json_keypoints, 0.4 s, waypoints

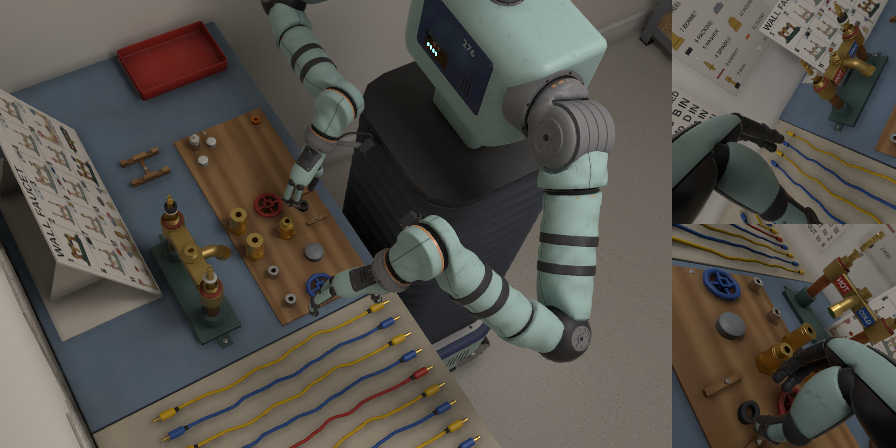R 305 -53 50, 0 0 -100, 94 35 0, 34, tips 13 16 104, 20 63 105, 6 63 105. L 410 254 245, 0 0 -100, -94 34 0, 81, tips 13 10 103, 18 -89 104, 3 -90 105. Base. Camera 813 695 1458, -32 -40 -86, -86 50 9
{"right": {"points": [304.2, -52.3, 170.0, 279.1, -62.2, 50.0, 329.9, -43.2, 50.1], "thumb": [12.7, 15.8, 104.3], "index": [20.0, 62.6, 105.2], "middle": [5.8, 62.7, 105.4]}, "left": {"points": [410.2, 253.8, 364.6, 362.7, 271.0, 244.7, 457.3, 236.8, 244.5], "thumb": [12.7, 10.3, 103.3], "index": [17.8, -89.0, 104.3], "middle": [3.4, -89.5, 105.3]}, "base": [0.0, 0.0, 0.000]}

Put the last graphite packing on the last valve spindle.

{"right": {"points": [299.2, -49.9, 160.8, 273.9, -61.9, 40.9, 325.2, -42.8, 40.7], "thumb": [12.8, 15.6, 104.3], "index": [20.0, 62.4, 105.2]}, "left": {"points": [410.7, 253.5, 364.8, 363.0, 271.0, 245.1, 457.4, 236.3, 244.6]}, "base": [0.3, 0.0, 0.000]}
